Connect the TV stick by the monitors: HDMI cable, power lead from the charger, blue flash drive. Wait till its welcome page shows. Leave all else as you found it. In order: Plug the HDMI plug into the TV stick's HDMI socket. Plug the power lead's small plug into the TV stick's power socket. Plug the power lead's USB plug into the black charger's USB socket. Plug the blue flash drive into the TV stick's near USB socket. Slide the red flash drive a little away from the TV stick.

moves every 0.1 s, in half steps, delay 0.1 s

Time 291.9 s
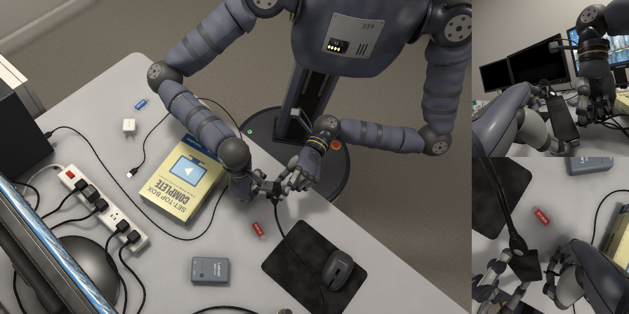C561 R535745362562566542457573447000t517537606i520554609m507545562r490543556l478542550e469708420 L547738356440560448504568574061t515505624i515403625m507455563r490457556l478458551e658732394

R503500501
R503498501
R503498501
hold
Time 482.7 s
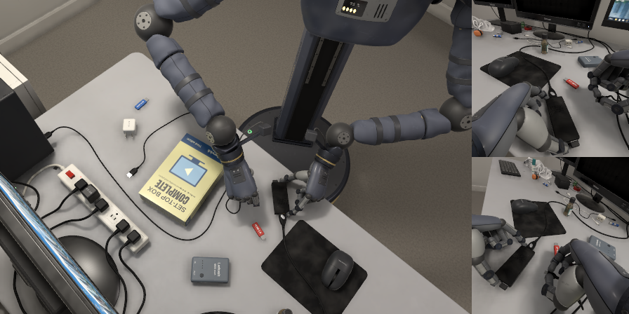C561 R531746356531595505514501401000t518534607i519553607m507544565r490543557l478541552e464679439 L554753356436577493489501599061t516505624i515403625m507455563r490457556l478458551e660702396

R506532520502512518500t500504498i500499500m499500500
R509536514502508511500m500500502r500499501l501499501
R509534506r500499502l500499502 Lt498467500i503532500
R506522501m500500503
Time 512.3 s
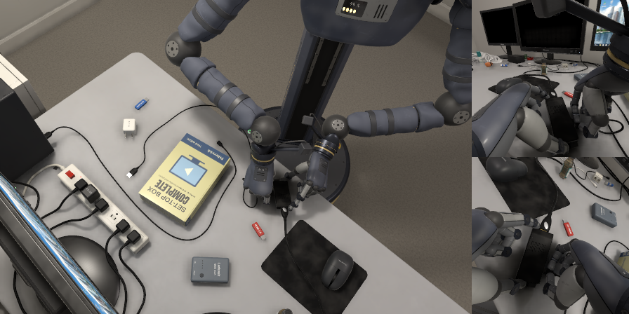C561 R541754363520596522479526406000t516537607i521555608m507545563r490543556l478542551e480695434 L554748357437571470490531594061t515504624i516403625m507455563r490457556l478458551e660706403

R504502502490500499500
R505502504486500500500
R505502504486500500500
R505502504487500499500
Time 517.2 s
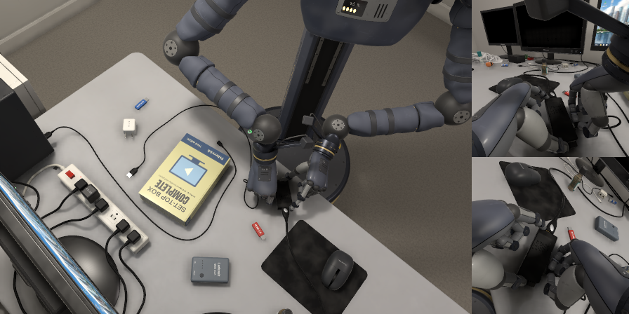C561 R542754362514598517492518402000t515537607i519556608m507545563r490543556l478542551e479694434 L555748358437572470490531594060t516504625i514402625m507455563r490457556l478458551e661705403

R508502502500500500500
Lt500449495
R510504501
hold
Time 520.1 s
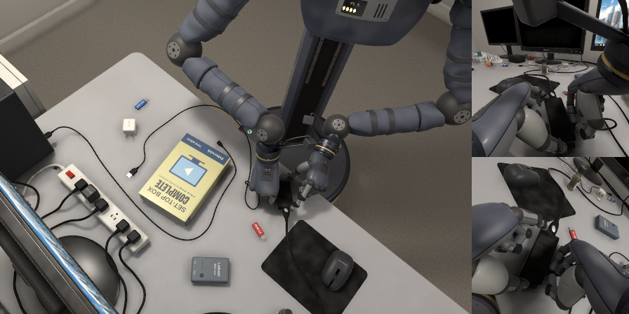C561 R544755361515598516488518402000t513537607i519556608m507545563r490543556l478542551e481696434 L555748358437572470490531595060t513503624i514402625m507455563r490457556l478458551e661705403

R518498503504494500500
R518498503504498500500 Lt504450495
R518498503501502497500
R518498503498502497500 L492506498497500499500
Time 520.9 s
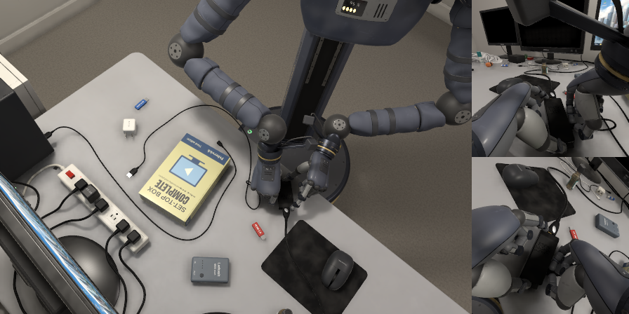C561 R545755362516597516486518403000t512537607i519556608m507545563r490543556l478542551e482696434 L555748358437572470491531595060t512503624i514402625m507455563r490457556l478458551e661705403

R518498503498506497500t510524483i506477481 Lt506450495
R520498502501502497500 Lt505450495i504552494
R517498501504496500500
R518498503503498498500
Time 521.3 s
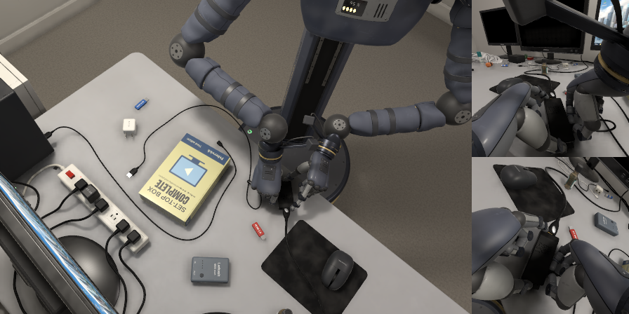C561 R546755362517597516484519403000t512537607i519556608m507545563r490543556l478542551e483697434 L555748358438572470491531595060t512503624i513402624m507455563r490457556l478458551e661705403

R518498503500504496500
hold
hold
hold
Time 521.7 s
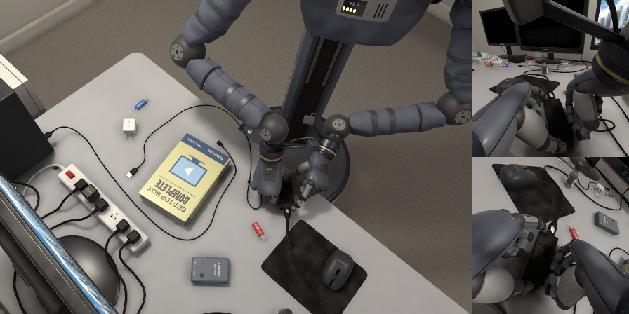C561 R546755362518597516483519403000t512538607i519556608m507545563r490543556l478542551e483697434 L555748358438572470491531595060t512503624i511402624m507455563r490457556l478458551e661705403

R513498501500496500500t509522485i505478483
R507498503500494500500t509520486i505479484
R502500503498492501500t509519487i504480485
R498500501498492501500t509519488i504481486
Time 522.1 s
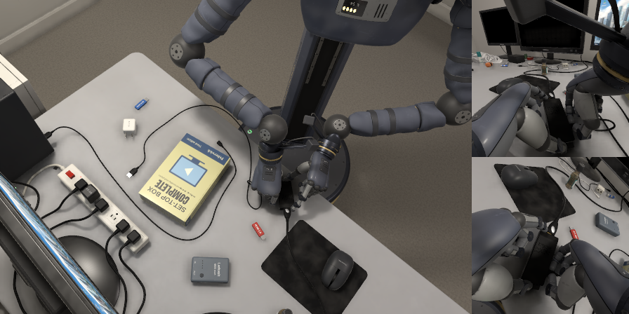C561 R545755362516597516486518403000t513537607i519556608m507545563r490543556l478542551e482696434 L555748358437572470491531595060t512503624i512402624m507455563r490457556l478458551e661705403

R494502501500494500500t508518489i504482487
R491504501500496500500
R488504500t508517489
R488504500
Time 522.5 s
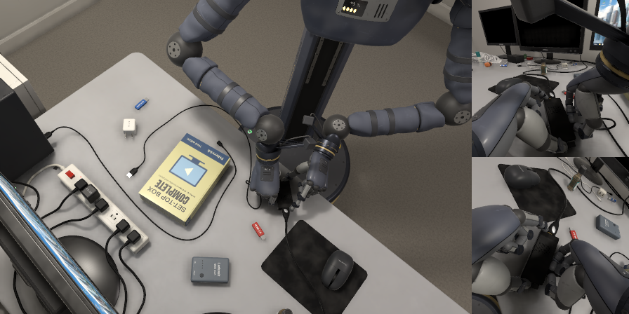C561 R544755361516597516489518402000t514537607i519556608m507545563r490543556l478542551e481695434 L554748358437572471491531595060t514503625i513402624m507455563r490457556l478458551e661705403

R489504502i504483488
R491504501t507517490
hold
hold
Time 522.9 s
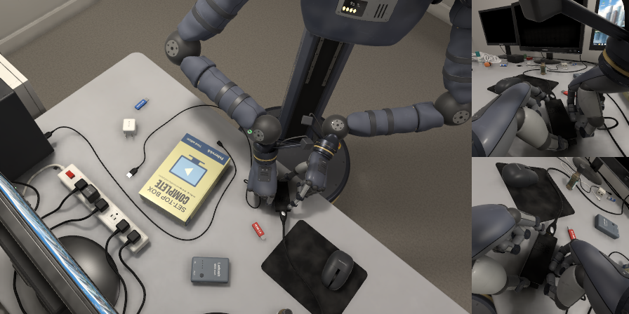C561 R542755361516597516489518402000t515537607i519555608m507545563r490543556l478542551e480695435 L554749358437572470491531595054t516500625i513407625m507455563r490457556l478458551e660705403

hold
R498502501t503509496i502491495 Lt500461496i504540496
R500500500t501500500i500499500 Lt499470499i504532499
Rt500498500i500501500 Lt498475500i503526500
R500500500t500497500i499503500 Lt498479500i503523500
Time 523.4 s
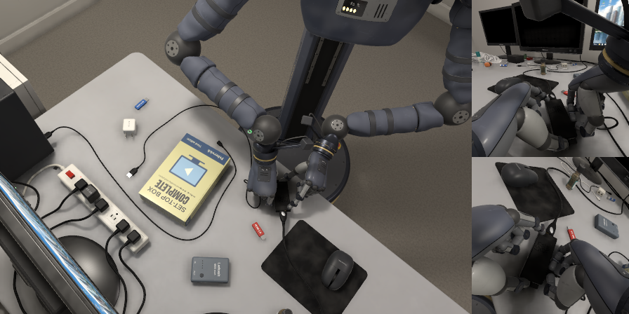C561 R542755361516597516489518402000t515536607i519556608m507545563r490543556l478542551e480695435 L554749358437572470491532594055t517500625i515407626m507455563r490457556l478458551e660705403

R497498499t500496500i500504499 L500502496504500500500t498481500i501520500
R496492500t501494500i499507500m500499503r500499502l500499501 L500504496510500501500t498483501i501517501
R494486499i499506500m500499506r500497503l501497503 L500506496515498502500t498484501i501516501e500496486
R493484497t502498500m500500506r500499505l500499504 L500508496517498501500t498485501i501515501
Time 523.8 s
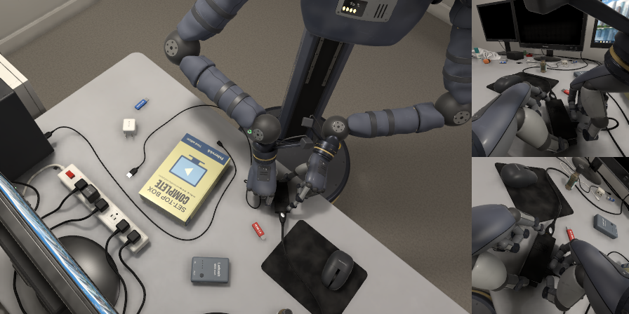C561 R542753361516597516489518402009t516530607i518563608m507544566r490542558l478540552e479694435 L554750357437573475490524596055t516500625i515407626m507455563r490457556l478458551e660705401

R489478497i500501500m500500506r500499503l500499503 L500508496517500501500t498487501i501515501
R486474500m500500506r500500502l500501504 L500506496517500501500t500492499i500507499
R484472501r500501504l501499504e479480497 L501504497514500500500t500486497i501513497
R490482499r500500504l501499504 L500506500509500499500
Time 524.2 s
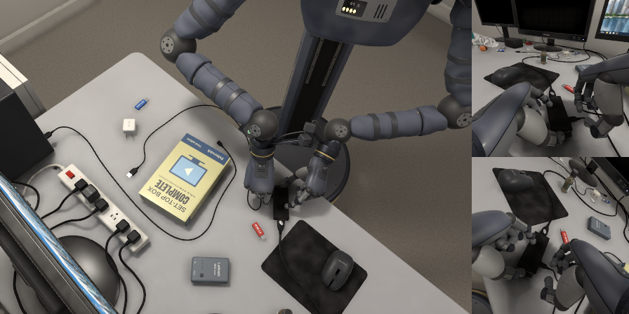C561 R539748361515597516489518402009t517530607i518564608m507543573r490541562l478540557e476691434 L554750357436575484490513599032t515486625i516424626m507455563r490457556l478458551e661704399

R496494498r500500502 Lt501485497i500514497
Rr500500502 L499500498500500500500t502486498i500511498
Rr500499501 L502500499t502486498i500510498
Rr500499501 Lt501491499
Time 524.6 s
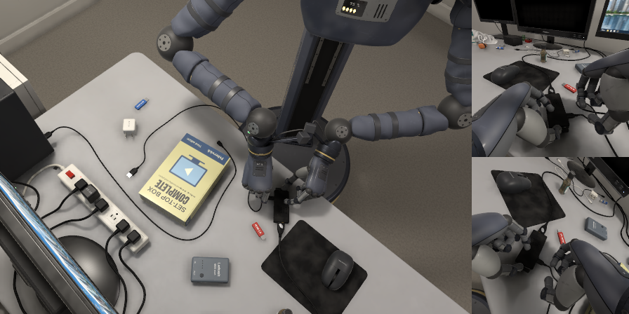C561 R538747361516597516489518402009t517530607i518564608m507544574r490541565l479539559e475691434 L554750357436575484490512599012t516473623i517438623m507455563r490457556l478458551e661704399

Rr500499501 Lt500498500i499500501m500501501r500500501l501501501
Lm500501503r500501502l501501502
Rt500498500i499501500 Lt499499500i499500501m500501503l501501502
R504480495500504500500t500497500i499503500 L500478496500502500500t500499500i500499500r500501502
R511452491497510499500 L502448492499504498500t499502501i499495501m500502504r500501504l501501504
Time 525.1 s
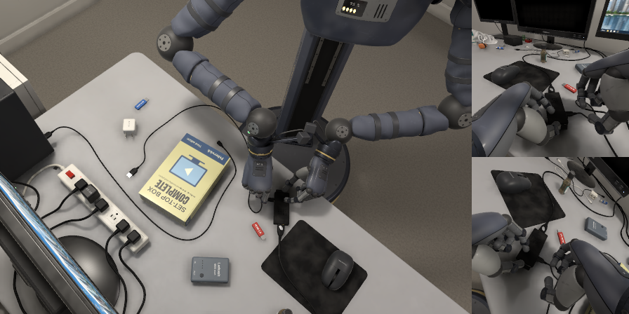C561 R538747361515597516489518402010t517529607i518565608m507544574r490540566l479539560e475691434 L554750357436575484490512599008t516471623i516439624m507456565r490458558l479459553e661704399

R512454493497510499500e492486476 L503450493t500505501i499493501m500500507l500501503
R505480497e475464464 L502478499t500505501i499493501r500503504
Re468452461 Lm500499504r500502503l500500502
R497500499t500500499e471450461 Lr500501503
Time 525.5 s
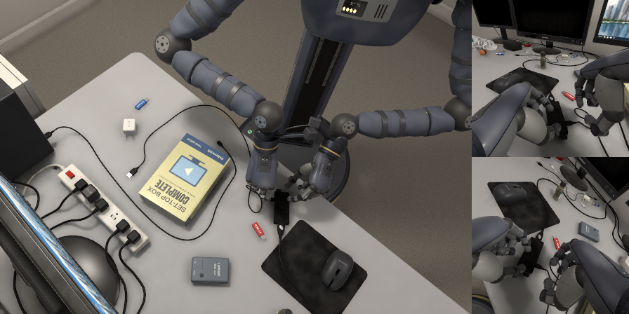C561 R540740360516598514484517403014t517527607i517567608m507544574r490540566l479539560e472685427 L554742356437576485492512599016t515475624i515431625m507456572r490461563l479460556e663702396

Re476452461 Lm499500502l500500502
Re480454461 Lr500499501l500500502
Re483452461 Lr500499501
Re487452461 L500498500
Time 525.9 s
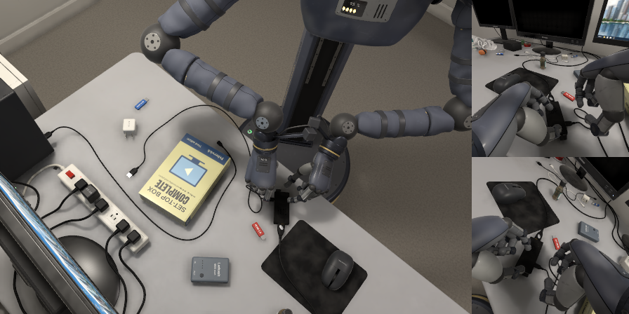C561 R540740360517598514484517403013t517527606i517567608m507544574r490540566l479539560e468677421 L554742356437576485492512599017t515476624i515430625m506456574r490461565l478460558e663702396

Re490452461 Ll500501501
Re493452459
Re496452460
Re500452462
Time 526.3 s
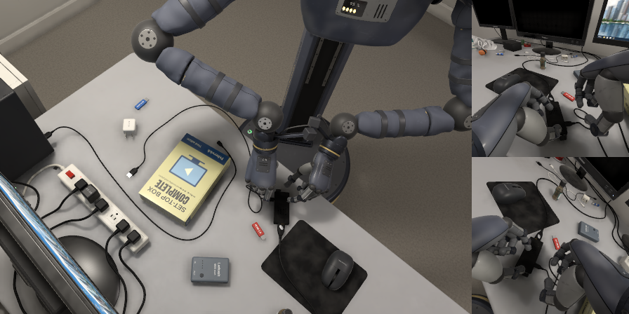C561 R540740360517598514484517403013t517527606i517567608m507544574r490540566l479539560e465664410 L554742356437576485492512599018t515476624i515430625m506456574r490460566l478461560e663702396

Re503450460
Re509452459
Re512452459
Re512446459 Li500499500
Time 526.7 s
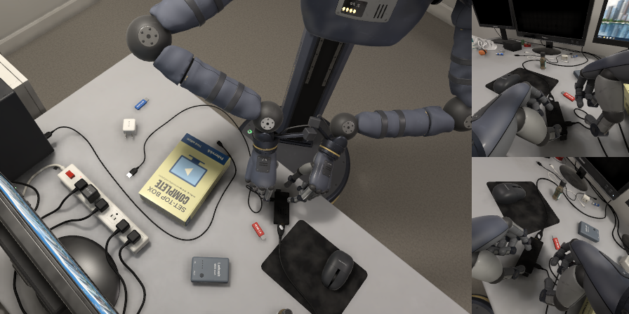C561 R540740360517598514484517403013t517527606i517567608m507544574r490540566l479539560e467653401 L554742356437576485492512599018t515476624i515430625m506456574r490460566l478461560e663702396

R509484492499510498500e517460463 L506476487497508495500t500496500i500503500e512482474
R525460480496524498500e520480468 L515438464493518488500e528456443
R535452473495532496500e526496470 L521424447489526486500t500496500e538438429
R539456471493536497500 L523434443485530488500t500496500i500504500e541432434
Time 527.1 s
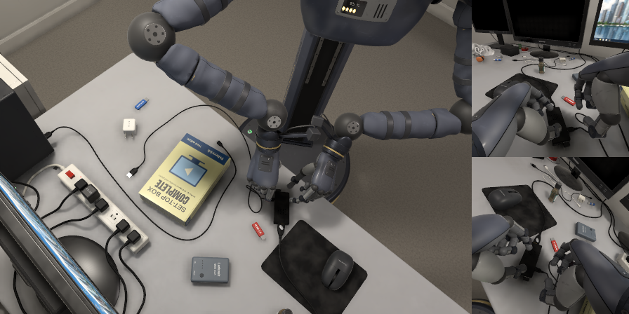C561 R543734357520598510472515405013t517527606i517567608m507544574r490540566l479539560e471648394 L556733351440579488501517599013t515472624i515432625m506456574r490460566l478461560e667694386

R537462472493536497500 L523446443484532489500t500496500
R538464474493536497500 L523454443483532487500i500504500
R537464472493536497500 L523458443483532487500t500497500i500504500
R537464472493534497500 L523458443484532489500t500496500i500504500
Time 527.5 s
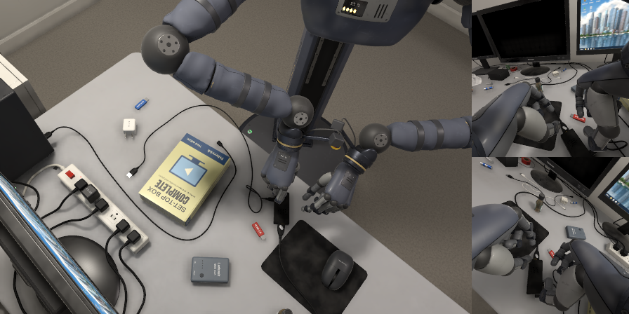C561 R550727351523597501451512414013t517527606i517567608m507544574r490540566l479539560e477649389 L561723340444582491523526594008t515469624i516435625m506456574r490460566l478461560e673683377

R537464472493534500500e552502463 L523456443482532490500i500504500
R537462472493536500500e558500461 L524454445481532493500t499496500i500504500
R540458473493536500500e560502464 L525452446481532496500i500504500
R538458474493536500500e563494465 L524448447480532498500t500498499i500502499
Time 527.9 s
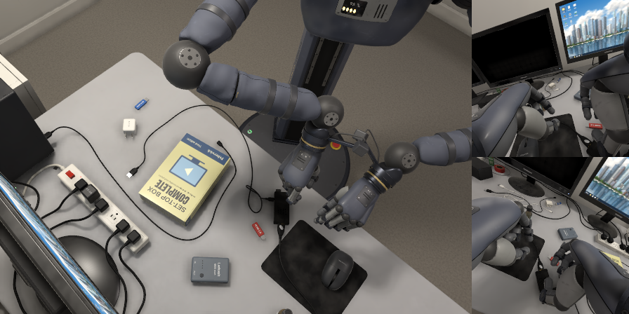C561 R558718344523597489429509430013t517527606i517567608m507544574r490540566l479539560e489650381 L566714327448585493547536581001t515465624i516440625m506456574r490460566l478461560e679666369

R537458472493536500500e566486466 L522446448480532498500t501494498i501506498m500500498r500500499l501499498
R537458472494534501500e566490470 L522448448480532498500t500498500i500502500m501500500r499500500l501500500
R535462473494532501500e563496477 L523448446481530500500t501495499i501505499m500500498r500500499l500500499
R530466476494530501500e555496482 L522448448481530500500t501492497i502508497m500500497r500500497l500500497
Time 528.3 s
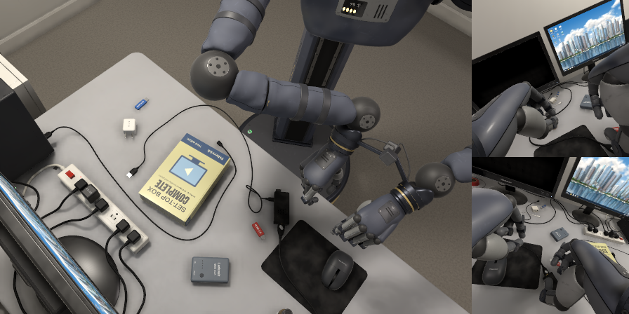C561 R568708337518596478412505453013t517527606i517567608m507544574r490540566l479539560e506649372 L572701314448585492567547558000t515460623i516445625m506456574r490460565l479461559e681642362

R524472482494524501500 L520450452481530500500t500503501i500497501m500500501r500500501l500500501
R520478487496518500500 L517456459484528501500t500501500i499500500m500500501r500500501l501500500
R512486493497510499500 L515466467489522502500i499500500m500500499r500499499l500500499
L511476476492516503500t500494498i501506498m500500497r500500497
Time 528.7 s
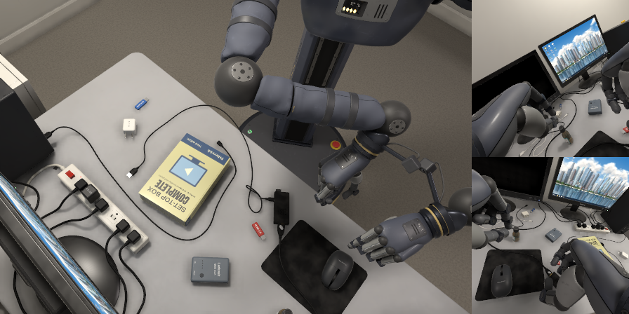C561 R572703333513595472405503468013t517527606i517567608m507544574r490540566l479539560e513648370 L576692305446584492576553538000t516460623i517445625m506456573r490460565l479461559e678632359

L508486486494510501500t501490497i502509497m500500497r500500497l501500497
L501492494m500500497r500500497l501499498
R500500500 Lt500501500i500499500m500500497r500500497l501499498
Lt499505501i498496501m500500505r500501503l500501503
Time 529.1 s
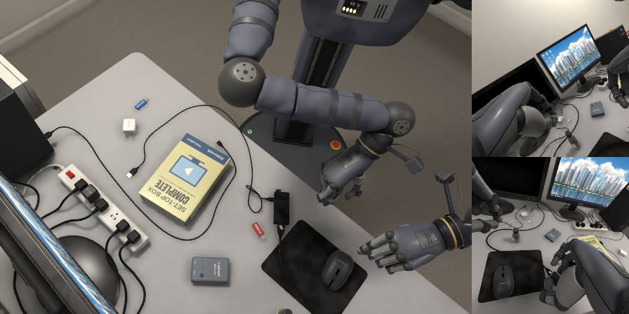C561 R573702333513595471405503469013t517527606i517567608m507544574r490540566l479539560e514648370 L577688301444583493578555529000t516458623i517447624m506456569r490460561l479460555e676630358

Lt499505501l500501503
hold
Li500499501r500500502l500500502 B500500499
Lr500499501 B502500494
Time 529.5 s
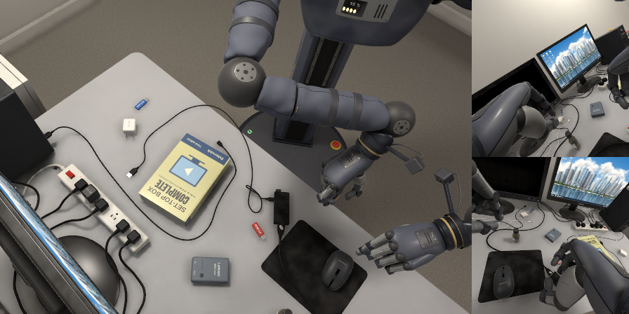C561 R573702333513595471405503469013t517527606i517567608m507544574r490540566l479539560e514648370 L577688301444583493578555529000t515463624i516443625m506456574r490461564l479461558e676630358

Lr500499501 B504500485
Li500501500 B507500475
R496502498500502500500 L494502499500502500500 B509500465
R494502499 B512500456
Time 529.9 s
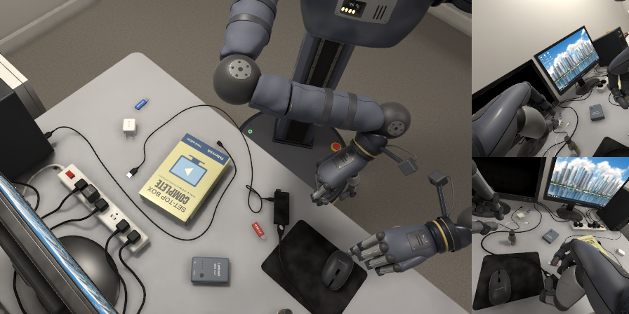C561 R566702332511595470403503475013t517527606i517567608m507544574r490540566l479539560e508648373 L569688300444582496579556525000t515463624i516443626m506456574r490460566l479461559e668630350

B514499448
B516499440
L497500499 B518499435
B519499430
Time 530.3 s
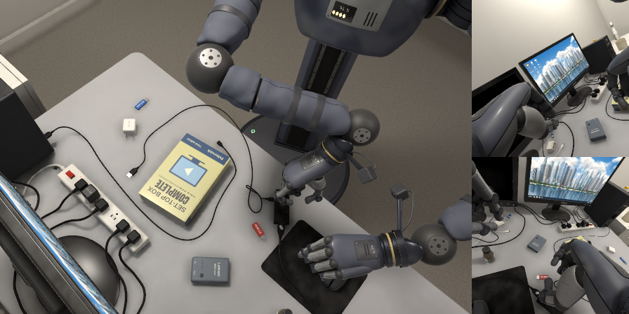C561 R543702331505595469400503492013t517527606i517567608m507544574r490540566l479539560e492648382 L540688299444582506582556510000t515463624i516444626m506456574r490460566l479461559e646630330

R498500501 B520499425
L498500501 B521498422
R497498502 B522498421
B522498421
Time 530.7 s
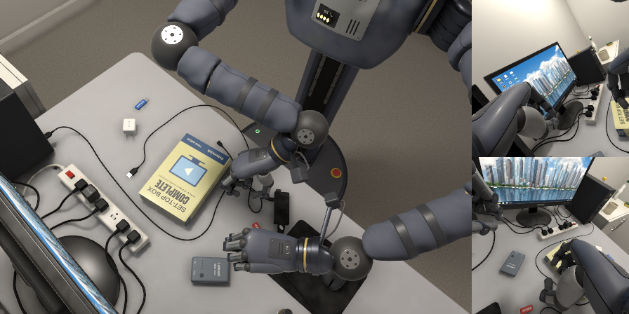C561 R512702336498595469401503515013t517527606i517567608m507544574r490540566l479539560e474648398 L502688306447582519583556491000t515463624i516444626m506456574r490460566l479461559e611630312

B521498423
B521498425
B520498428
B518499433
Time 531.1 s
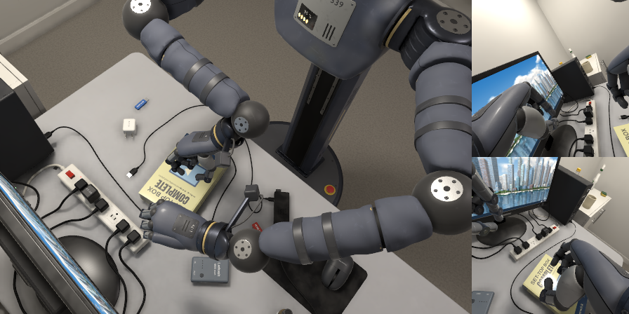C561 R483702349491595470408503538013t517527606i517567608m507544574r490540566l479539560e460648418 L466688322453583531578555472000t515463624i516444626m506456574r490460566l479461559e574630301

B516499439
R503500501 B515499445
B513499451
R502500499 B511499461
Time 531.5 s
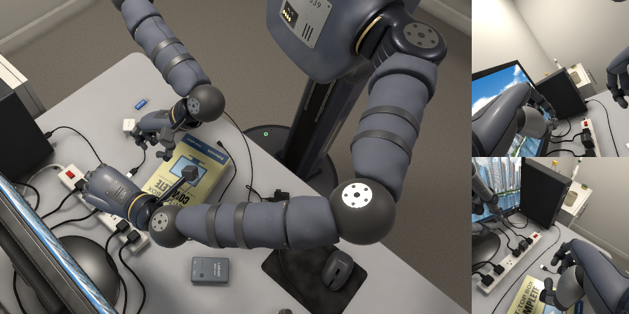C561 R465702361486595472415503553013t517527606i517567608m507544574r490540566l479539560e455648430 L444688337458583538573555459000t515463624i516444626m506456574r490460566l479461559e551630300

L503500498 B508499470
R503498498 B505499480
B502499490
L504498500
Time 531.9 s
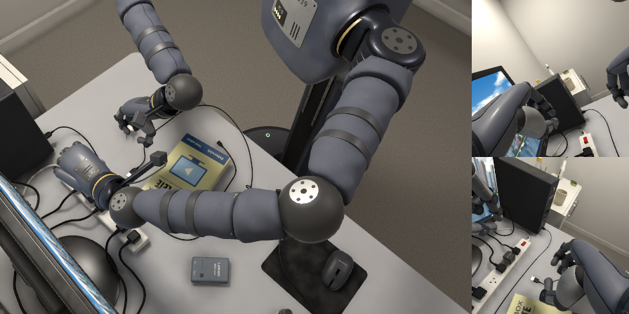C561 R455702370484595473421503561013t517527606i517567608m507544574r490540566l479539560e452648439 L432688348462583542568555452000t515463624i516444626m506456574r490460566l479461559e535630300

L503498498
R502500499
hold
hold
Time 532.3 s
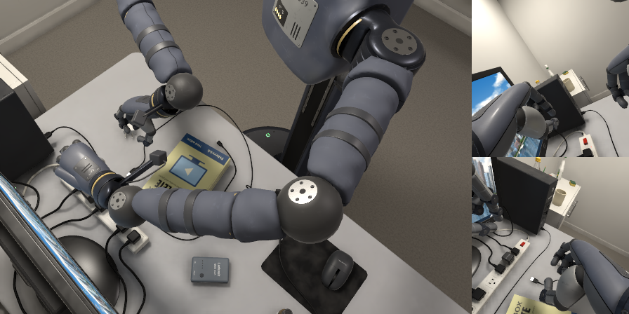C561 R455702370483595473421503561013t517527606i517567608m507544574r490540566l479539560e452648439 L432688348462583542568556452000t515463624i516444626m506456574r490460566l479461559e535630300

hold
hold
B500500500
R500508500e500508500 L500508500e500508500
R500522500e500524500 L500524500e500524500
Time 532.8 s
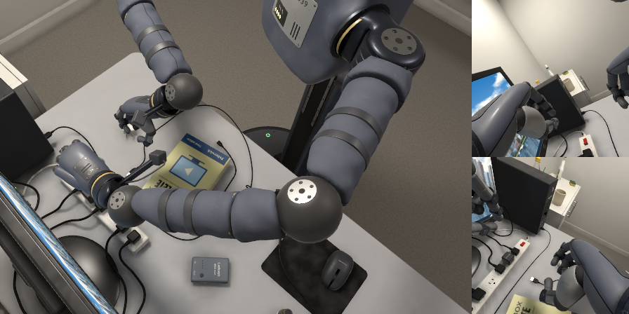C561 R455703370483595473421503561013t517527606i517567608m507544574r490540566l479539560e452649439 L432689348462583542568556452000t515463624i516444626m506456574r490460566l479461559e535631300

R500538500e500538500 L500538500e500538500
R500548500e500544500 L500548500e500546500
R500556500e502550499 L500554500e498552501
R500548500e500548500 L500548500e500548500
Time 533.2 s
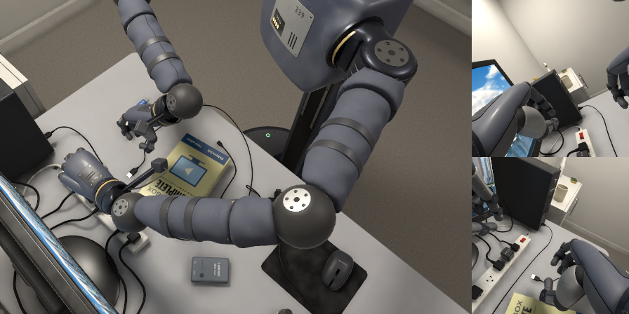C561 R455713370483595473421503561013t517527606i517567608m507544574r490540566l479539560e453659439 L432699348462583542568555452000t515463624i516444626m506456574r490460566l479461559e535641300

R500542500e500544500 L500544500e500544500
R500542500e500544500 L500542500e500544500
R501544502e500544500 L501542502e500544500
R500544500e500544500 L500542500e500544500
